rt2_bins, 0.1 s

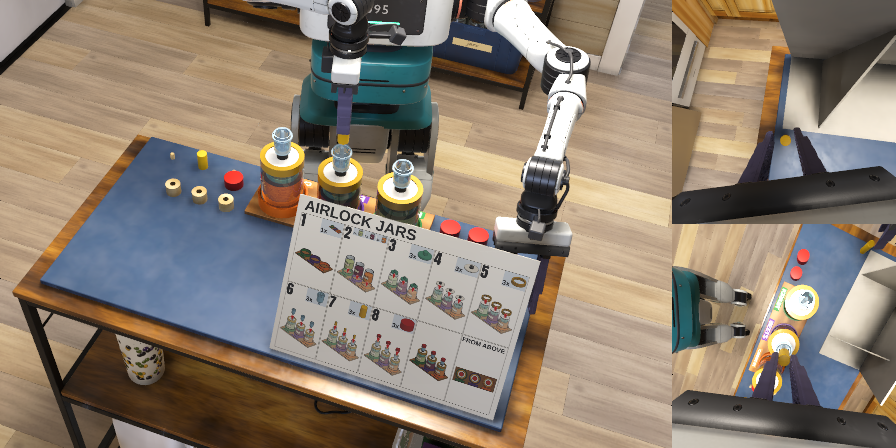R 453 -58 284, 0 0 -100, 100 -5 0, 21. L 712 283 91, 34 -1 -94, -4 -100 0, 37. Base. Camera 1689 -67 1318, -69 0 -73, -4 100 4

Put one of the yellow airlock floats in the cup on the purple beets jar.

0 128 128 125 128 128 128 233 128 128 128 128 128 128 182 128 128 128
